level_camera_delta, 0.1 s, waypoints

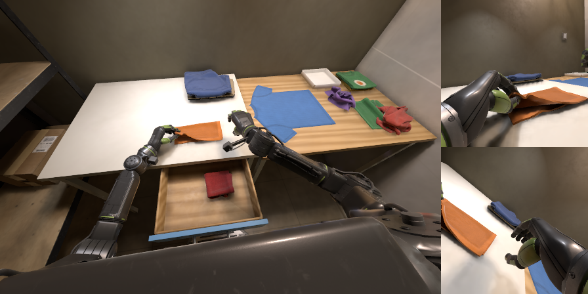R 55 478 447, -16 85 50, -26 -53 81, 40, tips 14 19 124, 21 74 125, 4 74 126, -12 75 122, -28 77 109. L -204 535 451, 65 52 56, 10 67 -74, 0, tips 16 -44 123, 20 -57 125, 5 -54 124, -12 -50 122, -28 -53 110. Base. Head -8 55. Camera 1374, 0 82 57, 100 0 0

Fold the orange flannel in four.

R499500500500500500501t500500500i500500500m500500500r500500500l500500500 L500499500499500500500t500503501i500502499m499497501r500493500l500494500 B500500500 E502500
